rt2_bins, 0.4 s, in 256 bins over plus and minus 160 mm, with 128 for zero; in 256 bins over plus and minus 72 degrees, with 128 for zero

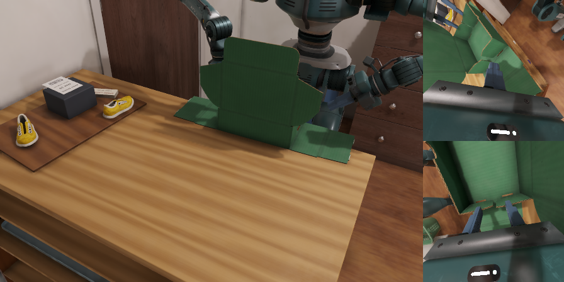R 467 -123 85, 1 17 -98, 100 5 2, 51. L 401 188 104, 16 -76 -63, -44 52 -73, 0. Base. Camera 1384 319 653, -71 -38 -59, -48 88 1

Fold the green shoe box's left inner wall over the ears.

0 128 128 128 128 128 128 137 123 197 115 126 136 144 255 128 128 128
